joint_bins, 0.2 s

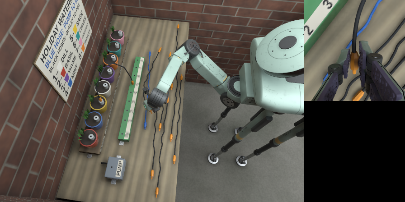R joints 33 117 -76 102 -76 108 122, 686 130 87, 20 -25 -95, -78 -63 0, 14. Torso joints 490. Base. Camera 601 621 1131, 6 -45 -89, -99 -13 0

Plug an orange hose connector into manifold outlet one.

119 135 122 132 114 127 116 1 128 128 128 128
